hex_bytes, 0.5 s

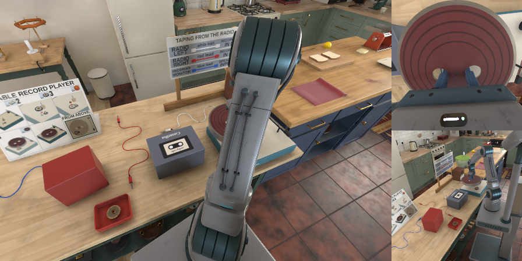R 181 552 573, 0 100 0, 92 0 40, 38. Base. Camera 735, 0 73 68, 100 0 0

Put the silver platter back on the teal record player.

792A9796E7F37EF7DCBF9800800800
